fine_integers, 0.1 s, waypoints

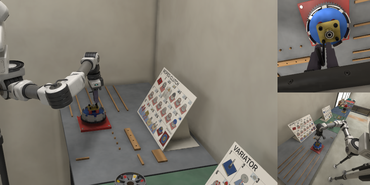R 638 10 148, 8 1 -100, -2 100 1, 12. Base. Camera 347 -1602 903, 28 87 -40, 95 -30 3
63848,985,14846,-262,30633,151,1162,0,0,0

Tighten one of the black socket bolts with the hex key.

63849,987,14708,-260,30623,154,1162,-39,7,0
